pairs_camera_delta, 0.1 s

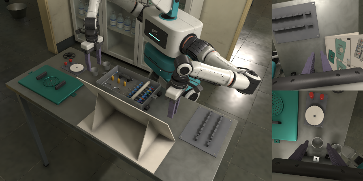R -243 -146 1357, -5 75 66, 55 -53 65, 74. L 160 100 1039, -5 75 66, -55 53 -64, 23. Base. Camera 1714, 5 -75 -66

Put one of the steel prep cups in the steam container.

R: position x=+0 y=+3 z=+2 rotation rx=-0.1 ry=+0.0 rz=+0.1 | L: position x=+0 y=+0 z=+0 | base forward=+0 left=+0 turn_left=+0.0
